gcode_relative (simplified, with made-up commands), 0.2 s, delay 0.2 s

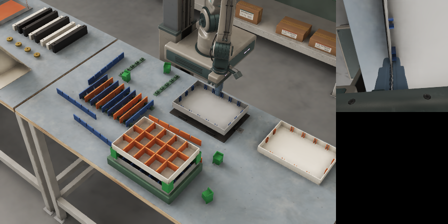R 252 -225 50, 0 0 -100, 1 -100 0, 3. Base. Camera 1010 -1481 1345, -46 55 -70, 77 63 0

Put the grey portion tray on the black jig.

G91 G1 X-0.2 Y-0.8 Z-6.2 A-0.3 B0.0 C0.0 S0.3
